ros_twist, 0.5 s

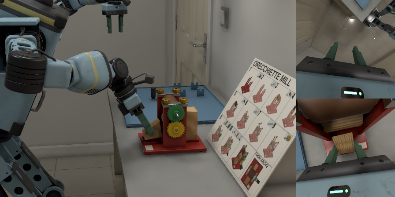R 440 -402 56, 50 -11 -86, 1 -99 13, 49. L 384 401 254, 0 0 -100, -89 -45 -1, 47. Base. Camera 279 -1715 543, 12 95 -28, 99 -12 -1

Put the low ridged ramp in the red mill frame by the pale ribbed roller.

right_twist: {linear: {x: 0.003, y: -0.003, z: -0.010}, angular: {x: 0.19, y: 0.20, z: -0.01}}
right_gripper: {position: 0.039}
left_twist: {linear: {x: 0.000, y: 0.000, z: 0.000}, angular: {x: 0.00, y: 0.00, z: 0.00}}
left_gripper: {position: 0.047}
cmd_vel: {linear: {x: 0.000, y: 0.000}, angular: {z: 0.000}}
